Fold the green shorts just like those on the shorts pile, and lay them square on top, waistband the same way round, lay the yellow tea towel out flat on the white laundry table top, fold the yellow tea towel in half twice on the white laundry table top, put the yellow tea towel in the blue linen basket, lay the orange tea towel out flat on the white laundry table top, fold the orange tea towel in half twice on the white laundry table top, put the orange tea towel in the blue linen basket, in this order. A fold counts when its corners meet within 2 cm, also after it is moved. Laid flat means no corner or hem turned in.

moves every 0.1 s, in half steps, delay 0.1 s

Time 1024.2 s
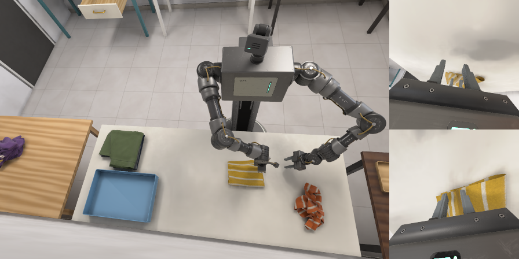C564 R568863346515599499488500401029e506765360 L605859351444582507488500401041e684760373

R498516500
hold
hold
R500500500
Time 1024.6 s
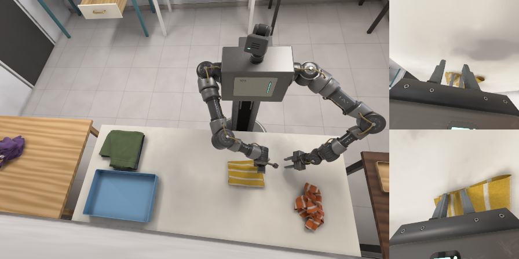C564 R568865346515599498488500401029e506766360 L605859351444582507488500401041e684760373

R500500500500500498496
R500502500
R500504500
hold
hold
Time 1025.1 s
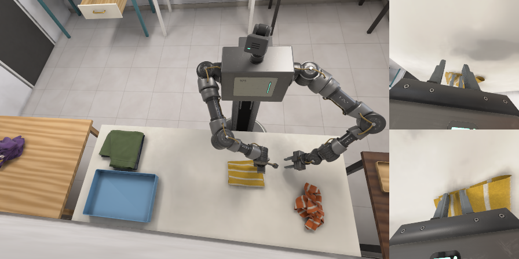C564 R568866346516599498488500401025e505767360 L605859351444582507488500401041e684760373

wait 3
R500500500500498500494
hold
hold
R500500502500500500494
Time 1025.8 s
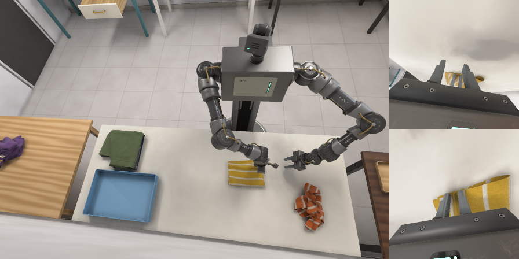C564 R568866346516599498489500401020e506767360 L605859351444582507488500401041e684760373

hold
R500500500500500500495
R500500500
R500500500500500500497
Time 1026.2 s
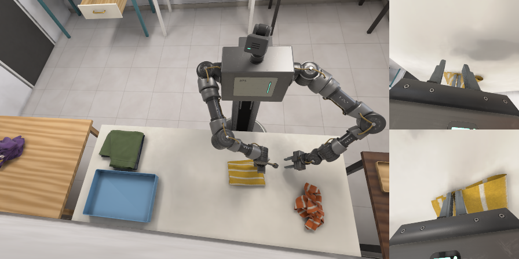C564 R568866346516599498489500401007e506767360 L605859351444582507488500401041e684760373

hold
hold
hold
R500500500500500500497
hold
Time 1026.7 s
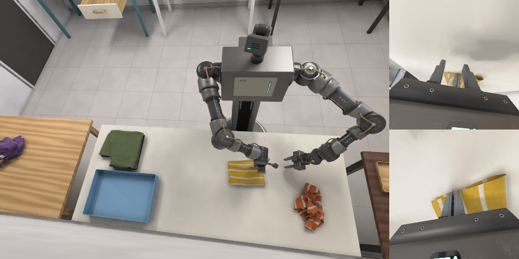C564 R568866346516599498489500401003e506767360 L605859351444582507488500401041e684760373

hold
R496492500500500500504
R494482497
R491472493500502498500
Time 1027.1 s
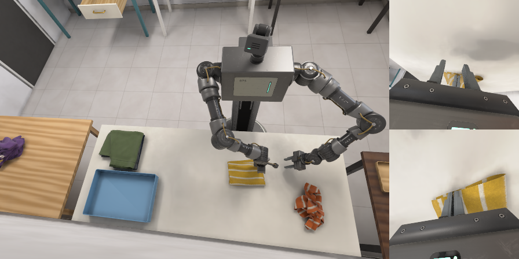C564 R568864346516599498489500401003e505766360 L605859351444582507488500401041e684760373

R487466491
R485464487502502496500
R483464488
R480466484504504496500
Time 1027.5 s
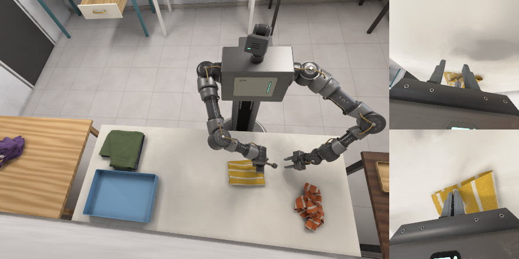C564 R565857343518598498487501401003e499761358 L605859351444582507488500401041e684760373

R480468484505504493500
R478472482507504493500
R478472482507504493500
R476474482507504493500
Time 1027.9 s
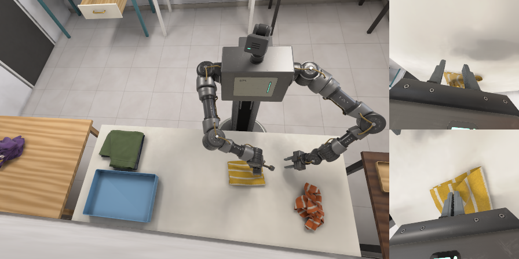C564 R561851340523597502484506401003e492757357 L605859351444582507488500401041e684760373

R476476482507504493500
R480482484506504495500
R485486487504504496500
R491494493
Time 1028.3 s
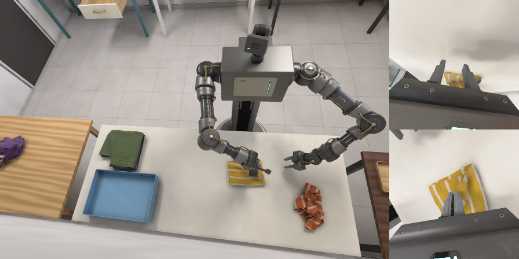C564 R556847336527596505482510402003e487755356 L605859351444582507488500401041e684760373

hold
hold
hold
hold
L494490505500500504504
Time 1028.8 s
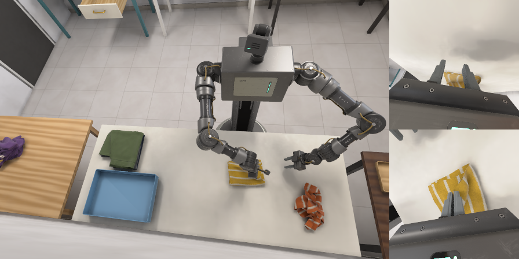C564 R556847336527596505482511402003e486755356 L605859351444582507488500401041e684760373

L487480509501500506514
L481466514501500508500
L476456517501500510510
L474454519503500512500
